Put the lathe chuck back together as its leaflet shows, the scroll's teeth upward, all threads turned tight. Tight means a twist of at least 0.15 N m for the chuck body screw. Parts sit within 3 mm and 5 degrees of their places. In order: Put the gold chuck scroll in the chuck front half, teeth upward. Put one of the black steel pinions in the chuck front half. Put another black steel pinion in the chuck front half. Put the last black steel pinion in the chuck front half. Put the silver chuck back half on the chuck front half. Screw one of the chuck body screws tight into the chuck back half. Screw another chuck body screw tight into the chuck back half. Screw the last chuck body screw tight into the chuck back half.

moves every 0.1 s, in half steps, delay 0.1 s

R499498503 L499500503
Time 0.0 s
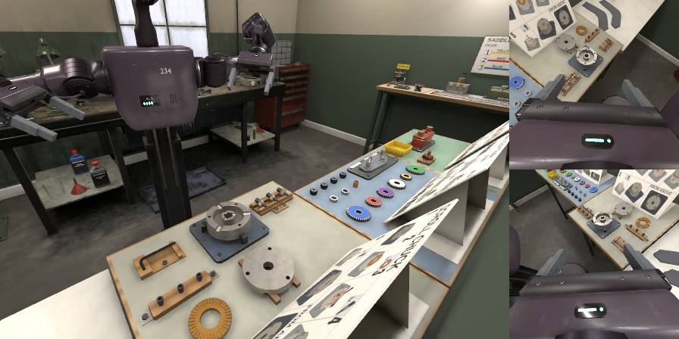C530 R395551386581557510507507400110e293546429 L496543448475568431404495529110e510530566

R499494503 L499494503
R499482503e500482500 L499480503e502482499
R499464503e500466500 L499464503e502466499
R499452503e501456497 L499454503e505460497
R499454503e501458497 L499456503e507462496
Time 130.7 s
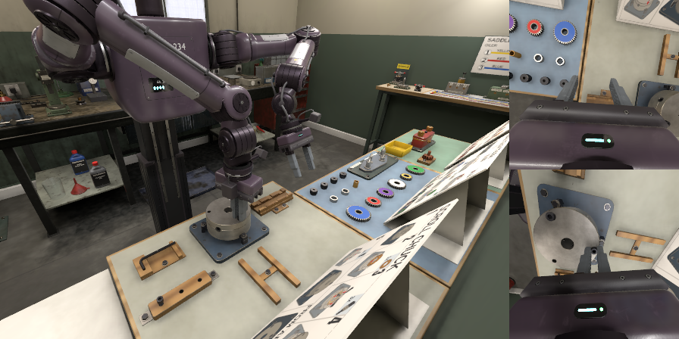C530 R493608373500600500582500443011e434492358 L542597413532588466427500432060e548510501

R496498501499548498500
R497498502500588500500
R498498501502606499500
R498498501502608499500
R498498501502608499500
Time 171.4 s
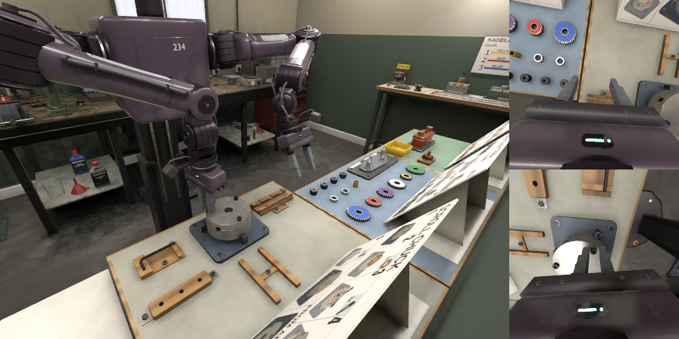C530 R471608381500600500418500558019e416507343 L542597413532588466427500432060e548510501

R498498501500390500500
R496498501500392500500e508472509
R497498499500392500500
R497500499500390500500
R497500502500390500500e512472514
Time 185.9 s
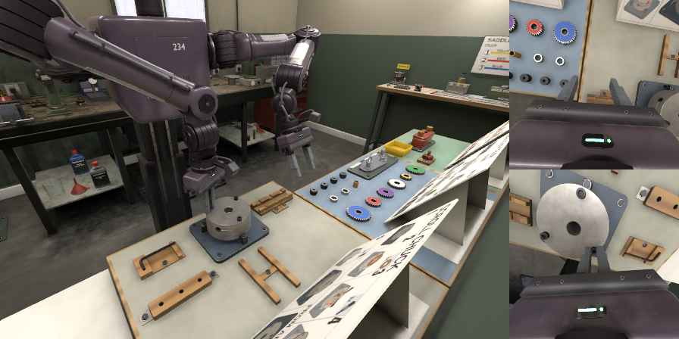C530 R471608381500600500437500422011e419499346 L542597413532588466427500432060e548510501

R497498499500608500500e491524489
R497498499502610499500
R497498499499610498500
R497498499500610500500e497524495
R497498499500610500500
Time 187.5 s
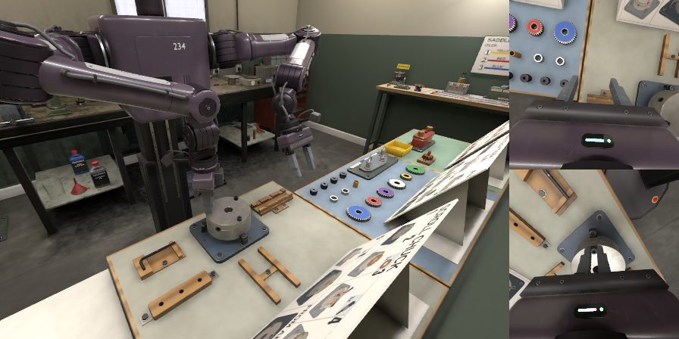C530 R471608381500600500492500600011e415512342 L542597413532588466427500432060e548510501

hold
hold
R498500501500492500500
R498500501500454500500
R498498501500412500500e509474506
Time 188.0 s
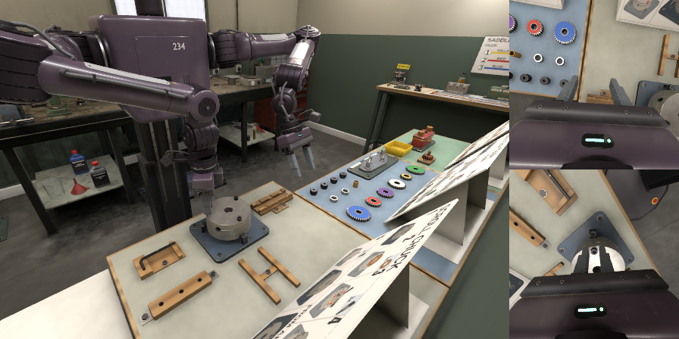C530 R471608381500600500484500599019e415511343 L542597413532588466427500432060e548510501

R498498501500394500500
R498498501500392500500
R496498501500390500500
R496498501500390500500e511474509
R497498499500392500500
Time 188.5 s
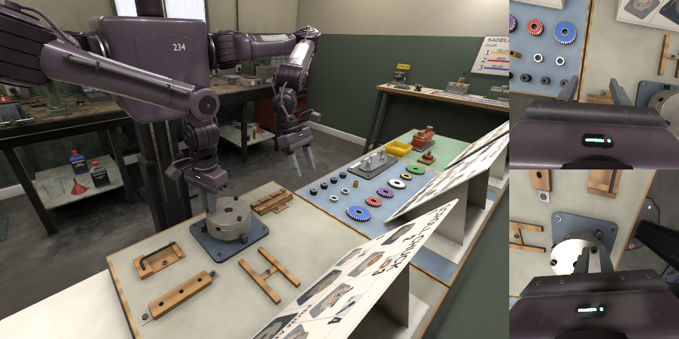C530 R471608382500600500408500539019e418504344 L542597413532588466427500432060e548510501

R497500499500392500500
R498500501500390500500e513472513
R498498501500390500500
R496498501500390500500
R496498501500390500500e509470513
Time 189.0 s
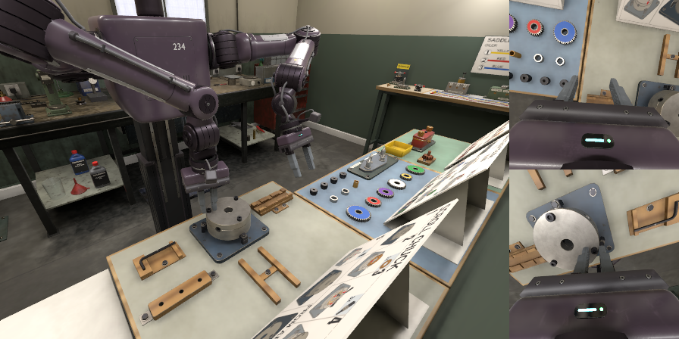C530 R471608381500600500420500440019e420496347 L542597413532588466427500432060e548510501

R497498499500392500500
R498498501500392500500
R498498501500392500500e512472518
R497498499500390500500
R497498499500390500500
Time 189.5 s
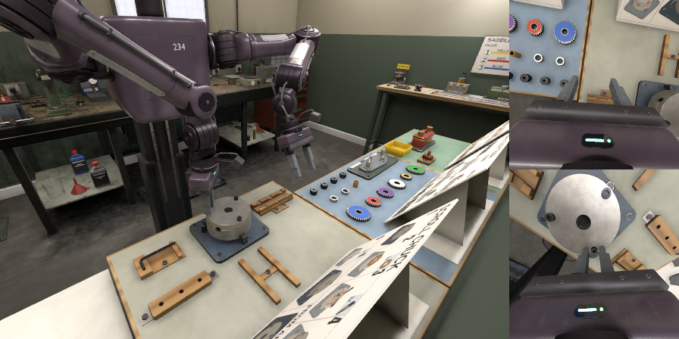C530 R471608381500600499512499401019e424488353 L542597413532588466427500432060e548510501

R496500501500392500500e506486508
R496500501500392500500e505498504
R497500499500398500481e501504497
R497498499500436500500
hold
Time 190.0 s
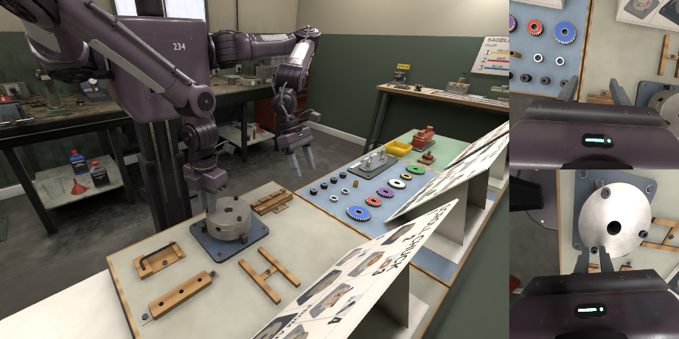C530 R471608381500600499586499449019e424486354 L542597413532588466427500432060e548510501

hold
R497498502500500500500
hold
R497498502500508500500
R497498502500546500500
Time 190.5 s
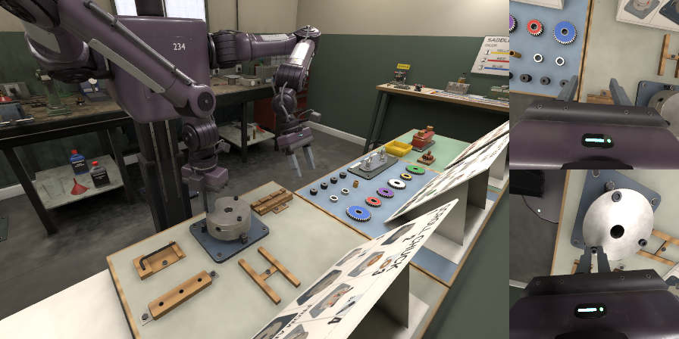C530 R471608381500600499589500455011e424486354 L542597413532588466427500432060e548510501

R497498502502588499500
R498498501502606499500
R498498501502610499500
R498498501500610500500
R498498501500610500500
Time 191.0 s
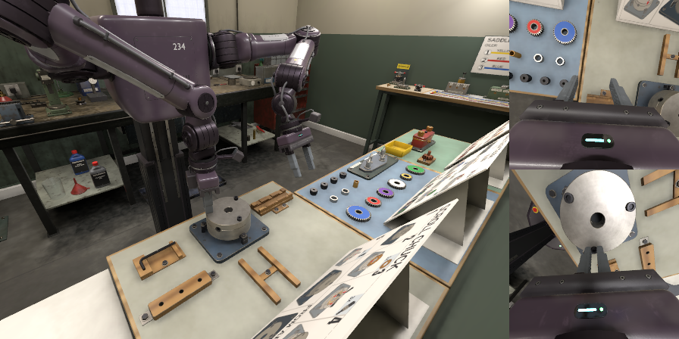C530 R471608381500600500516500401011e421495348 L542597413532588466427500432060e548510501

R498498501499610498500e488524486
R498498501499608498500
R498498501499608498500
R498498501501610497500
R498498501502610499500e492524491
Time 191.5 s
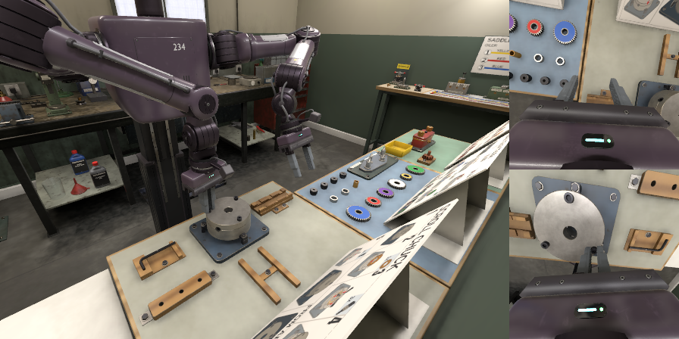C530 R471608381500600499429499429011e419501346 L542597413532588466427500432060e548510501

R497500499502610499500
R497500499500610500500
R497500499500610500500
R497500499500608500500e494522494
R497500499500608500500
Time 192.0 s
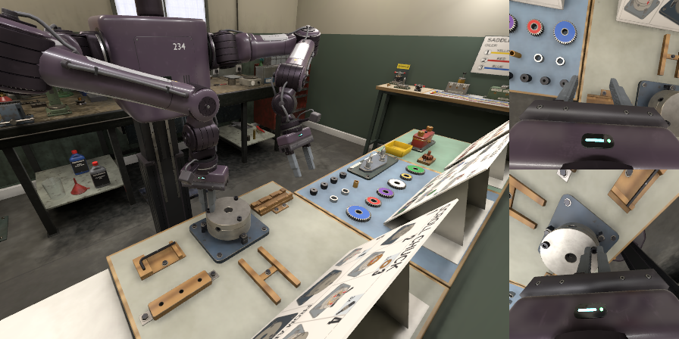C530 R471608381500600500407500536011e416510343 L542597413532588466427500432060e548510501

R497500499500610500500e495518496
R496500501500604500500e504498502
R496498501500578500500
R496498501500552500500
R496498501500540500500
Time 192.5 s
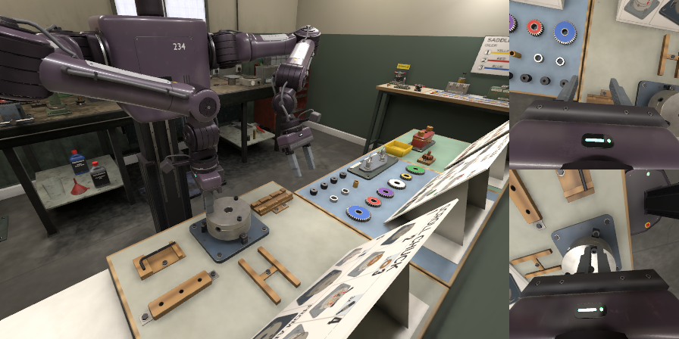C530 R471608381500600500462500592011e415512342 L542597413532588466427500432060e548510501

R497498502499534498500
R498498501499522498500
hold
hold
R498498501500500500510
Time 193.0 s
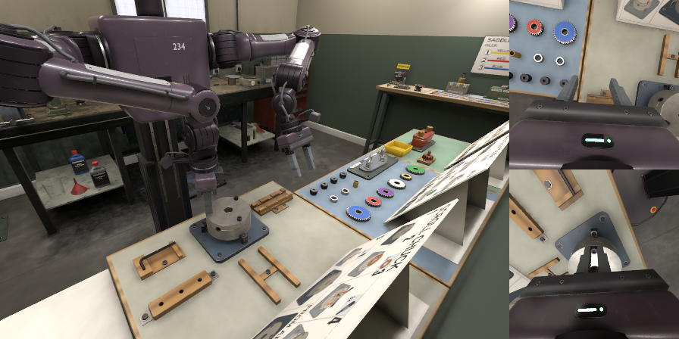C530 R471608381500600499478501597011e415513342 L542597413532588466427500432060e548510501

hold
hold
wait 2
R496500501
Re500496500
hold
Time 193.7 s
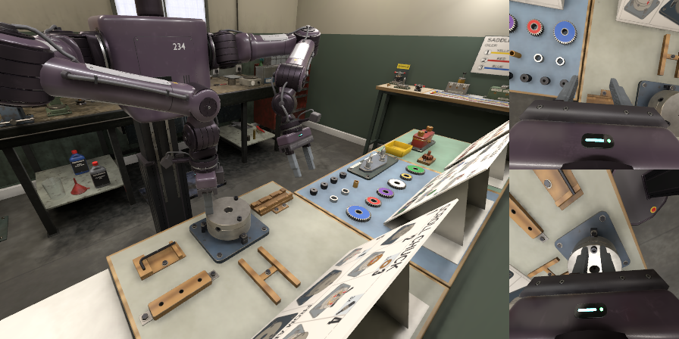C530 R471608381500600499478501597021e415513342 L542597413532588466427500432060e548510501

hold
hold
hold
R498490501e500488500
R496482501500500500491e501478502
R488474496499498498500e489474498
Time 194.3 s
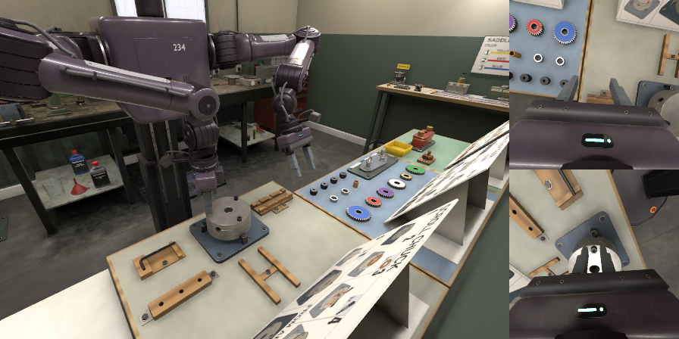C530 R471606381500600499478501597021e415510343 L542597413532588466427500432060e548510501

R477472491495494496500e482462498
R458476480488490493500e469456497
R440482471484486491500e448466491
R422492463481480489500e425480485
R413502457477476487500e410498483
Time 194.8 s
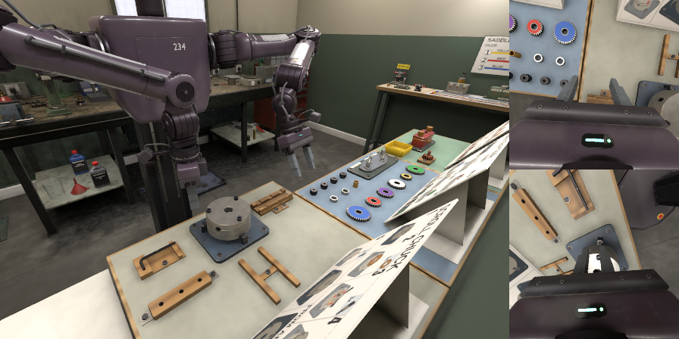C530 R458601375508599488467514593012e402501340 L542597413532588466427500432060e548510501

R417514459476476485500e403520485
R426528461474474486500
R442546467472474487500e415554495
R459560475472476487500e407582505
R475564481476480489500e406584515
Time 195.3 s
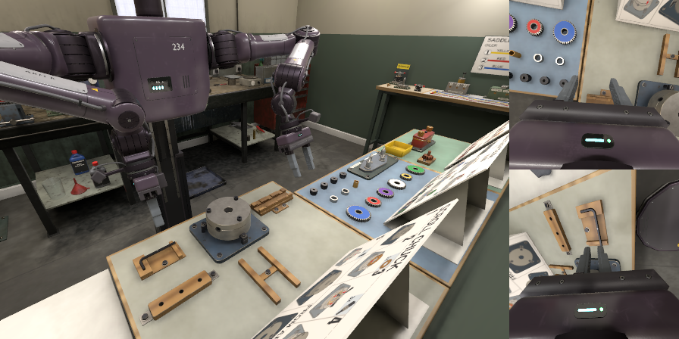C530 R441611365526591469450541576012e376513338 L542597413532588466427500432060e548510501

R486556486479486494500e421568519
R492536491486490497500e446538517
R494520494492494498500e471514510
R499508498e486506504
hold
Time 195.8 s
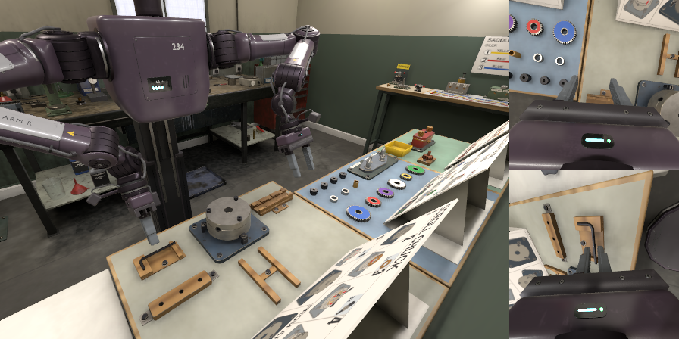C530 R438621363531587461445550567012e363523342 L542597413532588466427500432060e548510501

hold
R500500500
hold
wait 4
R501508497
R503516493e500510500
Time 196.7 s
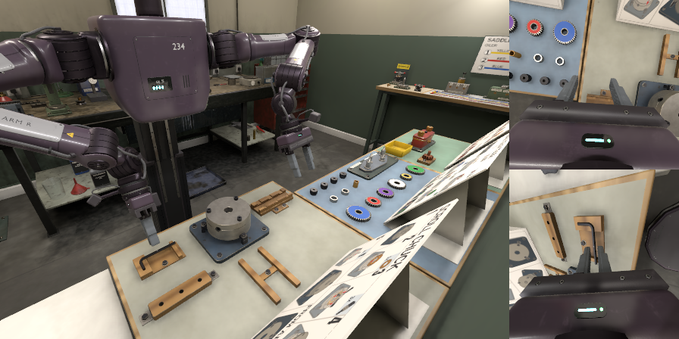C530 R439621362531587461445550567012e363523342 L542597413532588466427500432060e548510501

R506520494e500516500
R506518494e503514501
R504516495e500512500
R502512496e498510501
Re496506501
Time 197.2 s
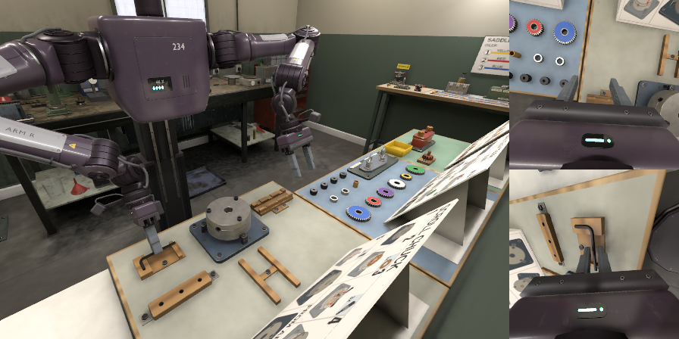C530 R441626360532587461445550567012e363527342 L542597412532588466427500432060e548510501

R498500501
hold
R498500501499500498487
hold
hold
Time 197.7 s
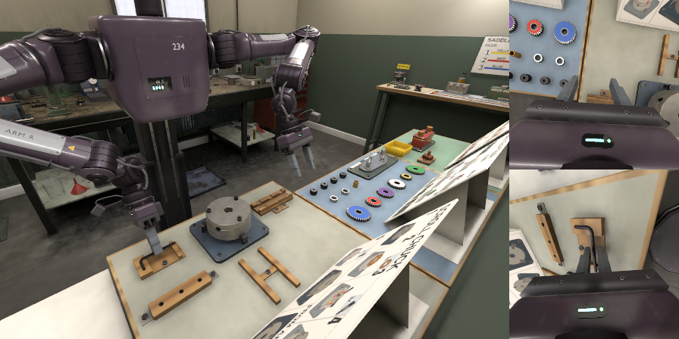C530 R440626360532586461445551567012e362527343 L542597413532588466427500432060e548510501

hold
hold
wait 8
R499500503
hold
hold
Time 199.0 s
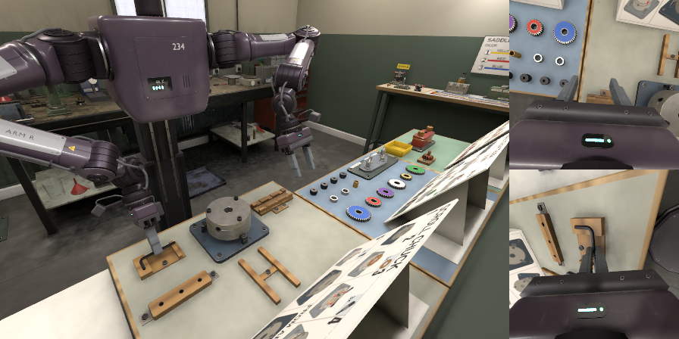C530 R441626360532586461445551567005e362527342 L542597413532588466427500432060e548510501

hold
R498492501
R498482501
R501468502503502501500
R502454503506504501500
R507446507510508501500
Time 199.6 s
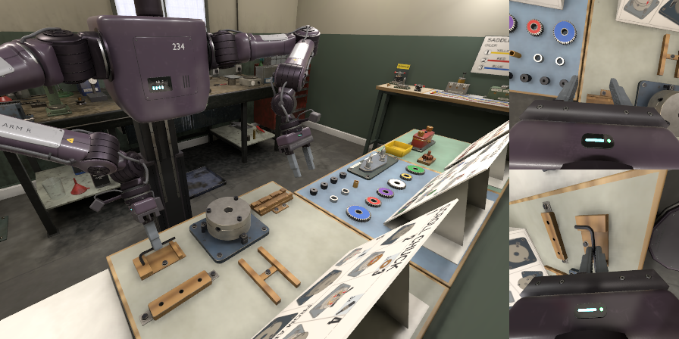C530 R441620361532587463446549569005e361526343 L542597413532588466427500432060e548510501

R515440512517514503500e547486481
R524436518527520504500e562470478
R532434522533526507500e563468479
R538438528536528507500e559464484
R544442533541530507500e554450488
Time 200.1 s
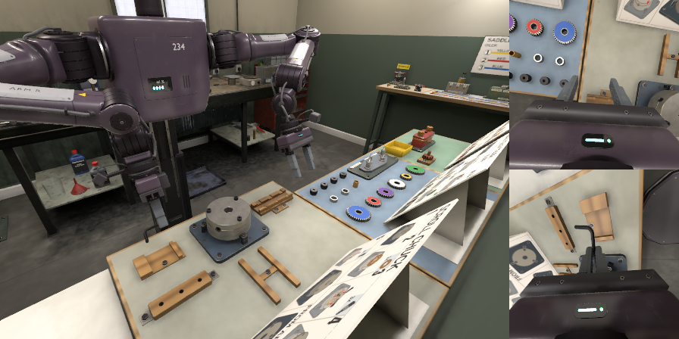C530 R449603366522596481460527588005e374519338 L542597412532588466427500432060e548510501

R553454537542532505500e555446492 Le499498498
R563466540542532505500e557462495
R569478543541530504500
R573488545541528504500
R572496543539528505500
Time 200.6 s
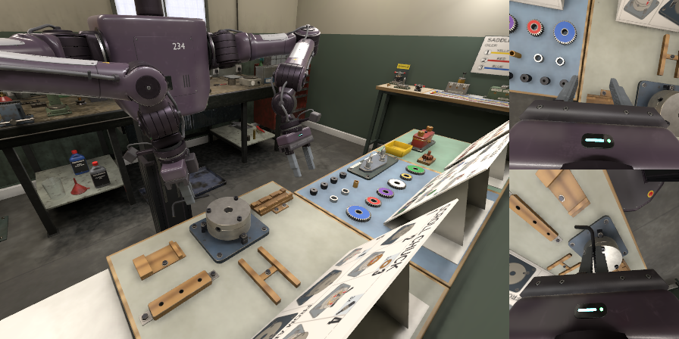C530 R466595376516598514488488599005e389512337 L542597413532588466427500432060e548509501

R572496543537528504500
R572496543536528503500
R574496542537528502500
R574498542538528503500
R571500542537528504500
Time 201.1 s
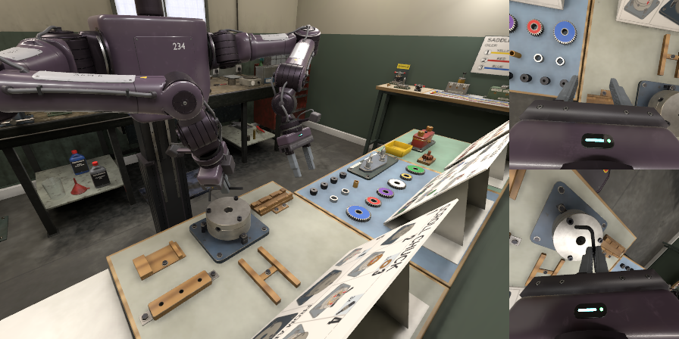C530 R486594387519589541513457589005e400519338 L542597413532588466427500432060e548509501

R562502535533524502500
R552504528527520501500
R535504520518514502500
R518502512510508501500
R506502506504504499500
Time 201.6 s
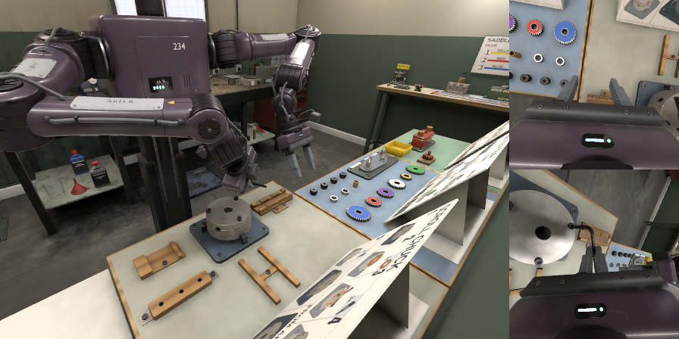C530 R501595395525577558530437571005e410530342 L542597413532588466427500432060e548509501

R498500501502502499500
hold
R497498499
hold
hold
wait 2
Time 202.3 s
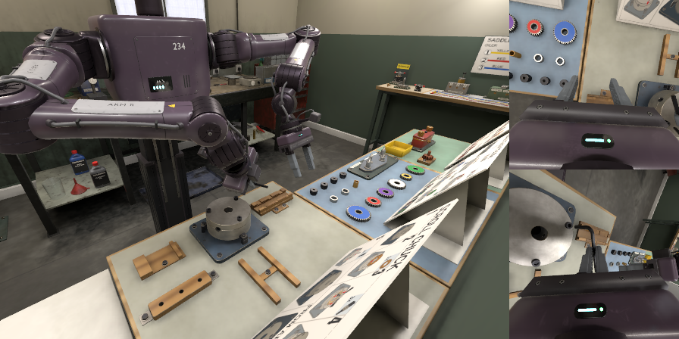C530 R501596395526577559531436570005e409530342 L542597413532588466427500432060e548509501

hold
hold
R496498501
hold
hold
R496498501
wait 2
R496504498
R496512493
R495516496
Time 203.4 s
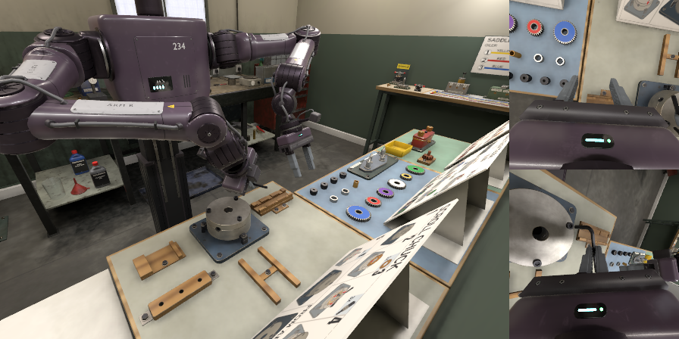C530 R501597394526577559531436570005e409531342 L542597413532588466427500432060e548509501

R497514499
R498512501498500501500
R496510501
R496508501
R497506499
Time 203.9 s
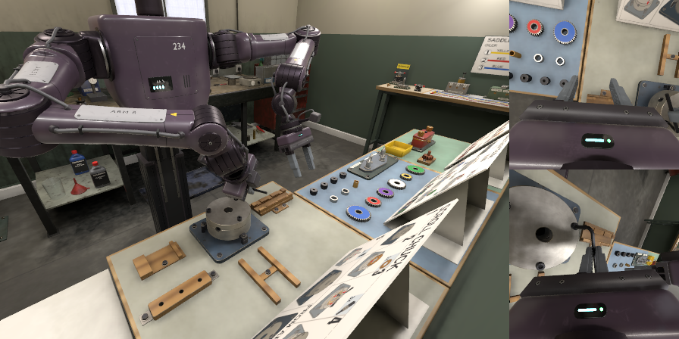C530 R501600394526577558531437571005e410532342 L542597413532588466427500432060e548509501

R499504506502500499500
R500502507503500498500
R498500501513500494500
R495496496524500489500
R493496493529500486500
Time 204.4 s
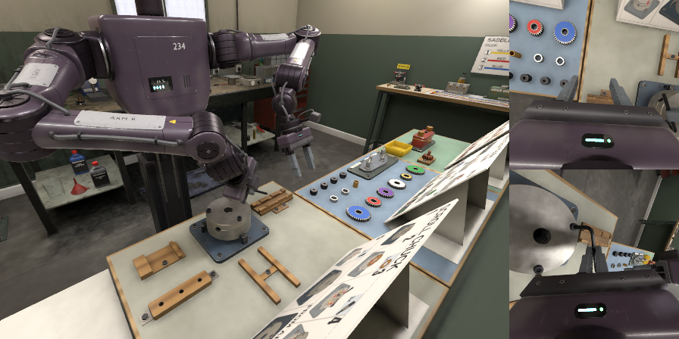C530 R501601395529570566528428564005e407536342 L542597413532588466427500432060e548509501

R493496493529500486500
R493498493526500488500
R493500493522500490500
R493502493514504493500e487508499
R493502493503508498500e482504498
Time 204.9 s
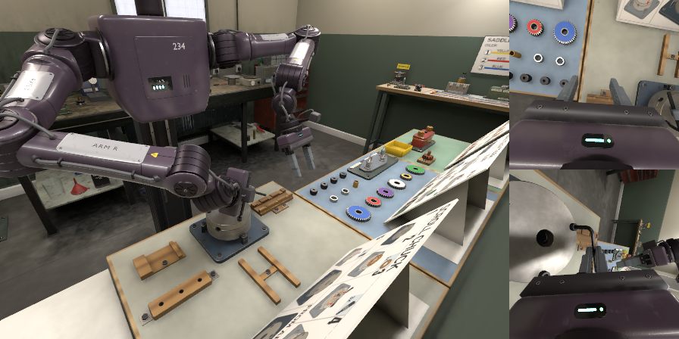C530 R500600392536550579521413545005e401541343 L542597413532588466427500432060e548509501

R493500493499510498500e480506499
R494500494499512498500
R494500494500514500500
R496498493500512500500
R495498496500506500500
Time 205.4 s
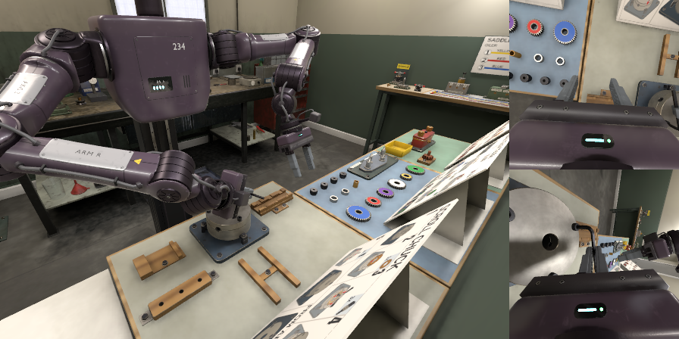C530 R499601391546550574525413543005e393544343 L542597413532588466427500432060e548509501

hold
hold
R494498494498510501500
R493498490498520501500
R492498491500520500500
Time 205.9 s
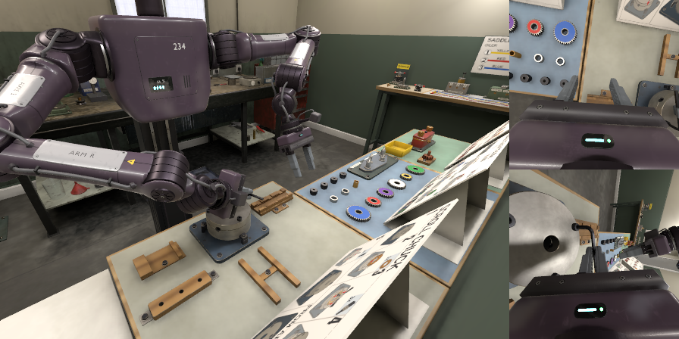C530 R499601390551550570529414541005e389545343 L542597413532588466427500432060e548509501

R492498491500516500500
R494498494500510500500
R495498496500502500500
R498498501500492500500
R499498503500486500500
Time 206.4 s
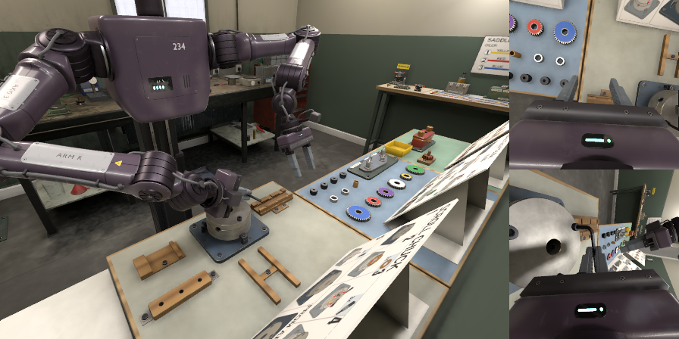C530 R498601390555550567531413539005e386546344 L542597413532588466427500432060e548509501

R499498503500488500500
hold
hold
hold
R497490499
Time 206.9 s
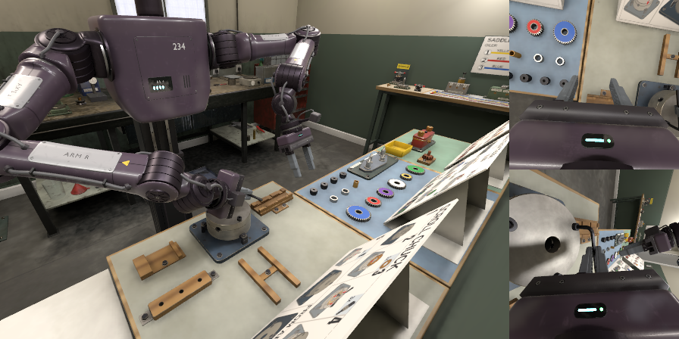C530 R499601390551550570529413541005e389545343 L542597413532588466427500432060e548509501

R499482496497500502500
R502474482492500506500
R503472469488502511500
R510476450479502516500
R515484437475502519500
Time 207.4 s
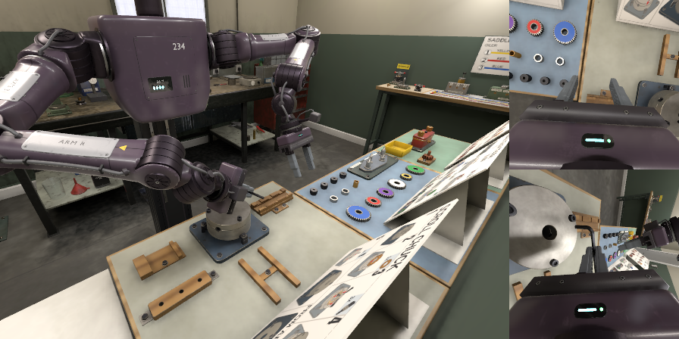C530 R500595383548561564536420549005e392539341 L542597413532588466427500432060e548509501

R515494437475502519500e554448491
R513504443478502517500
R507504459483500511500
R502504477492500506500
R498502489497500502500
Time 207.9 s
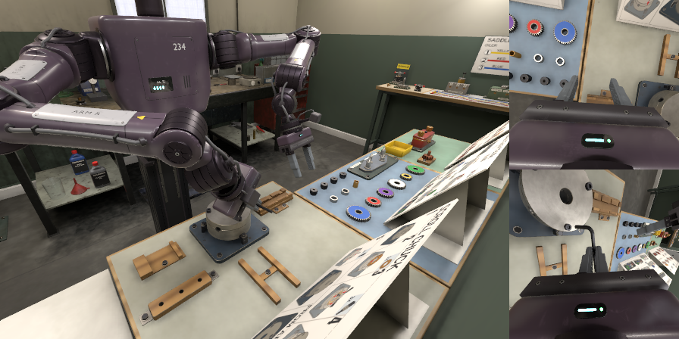C530 R504595369539576551546435561005e402530340 L542597413532588466427500432060e548509501

hold
hold
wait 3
R498498504
hold
hold
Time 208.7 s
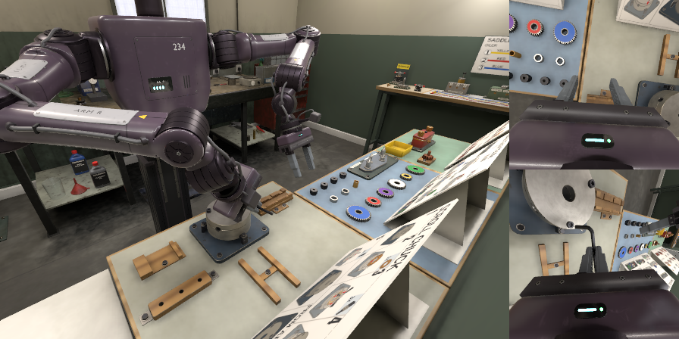C530 R504595369539577551546436561005e402530340 L542597413532588466427500432060e548509501

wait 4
R497506499498500501500
R496514498495500503500
R494516499
R496514501
R496512501
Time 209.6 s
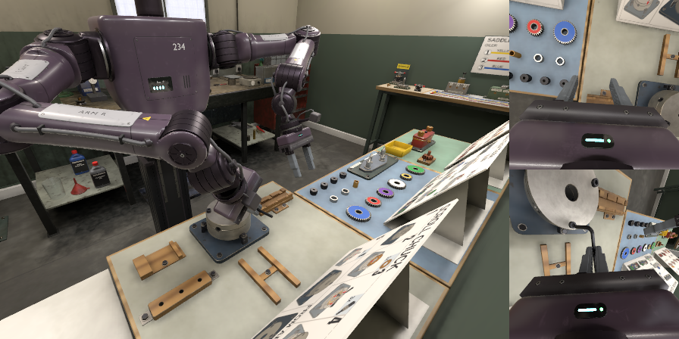C530 R504598369538578550547438563005e403530340 L542597413532588466427500432060e548509501

R497510499
R497508499
R497506502
R498504504502502499500
R501502504505502497500
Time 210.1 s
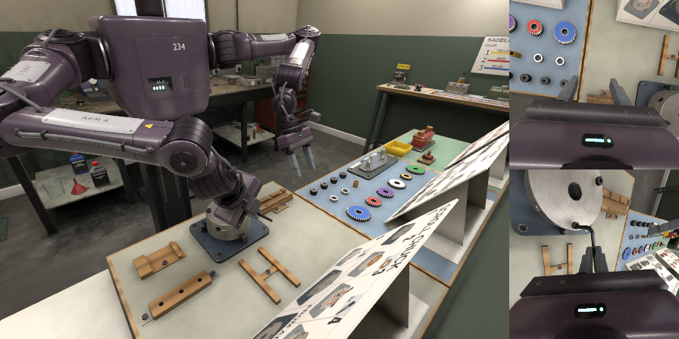C530 R504601369538578550547437562005e404532341 L542597413532588466427500432060e548509501

R498500501514500488500
R495498496522500483500
R492496496524500479500
R491496494523500480500
R490498492521500481500
